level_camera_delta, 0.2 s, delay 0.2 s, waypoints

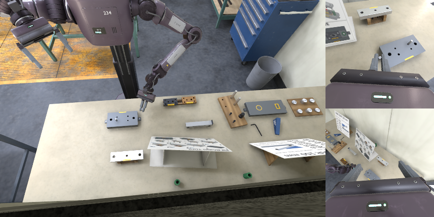R -388 444 453, 54 65 -52, -65 -6 -76, 110. L -120 964 511, -31 68 -66, -92 -4 39, 9. Base. Camera 1922, 1 88 48, 100 -2 0

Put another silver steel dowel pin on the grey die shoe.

R500500500500500500500 L410510490492520501491
